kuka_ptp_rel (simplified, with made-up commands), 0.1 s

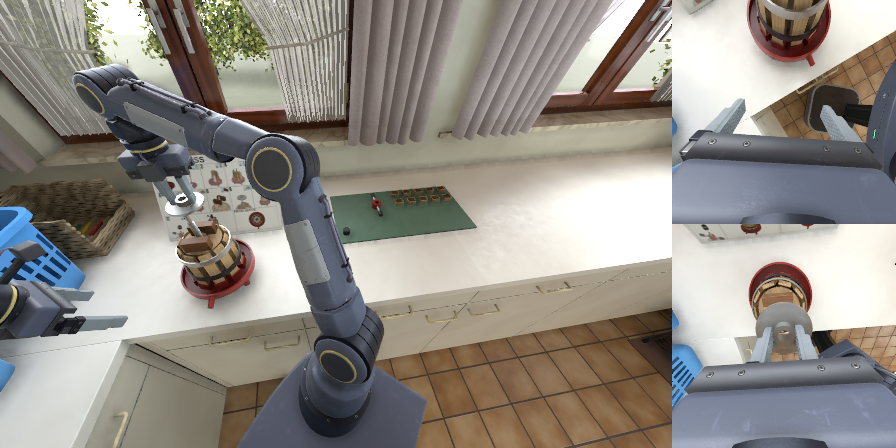R joints -4 32 14 50 -28 104 61, 537 -232 325, -1 0 -100, -77 -64 0, 31. L joints -10 35 16 76 -6 67 -61, 523 13 217, 3 -42 -91, -100 -8 0, 110. Torso joints 583. Base. Head -59 46. Camera 16 -69 664, 36 -59 -72, -86 -52 0

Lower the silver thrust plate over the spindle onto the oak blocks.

R: PTP_REL {A1 -0.23, A2 0.36, A3 -0.02, A4 0.21, A5 0.00, A6 -0.44, A7 0.42}
R: GRIP(0.1)
